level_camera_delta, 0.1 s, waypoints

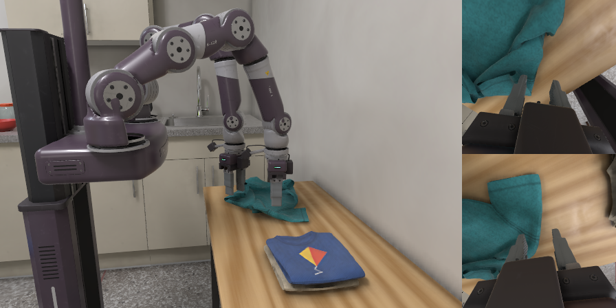R 127 351 900, 1 100 -1, -7 -1 -100, 45. L 9 358 1006, 0 100 -1, -69 0 -72, 41. Base. Camera 421, 0 23 97, 100 1 0

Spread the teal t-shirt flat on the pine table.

R500520505500500499500 L505515500500502500500 B500500500
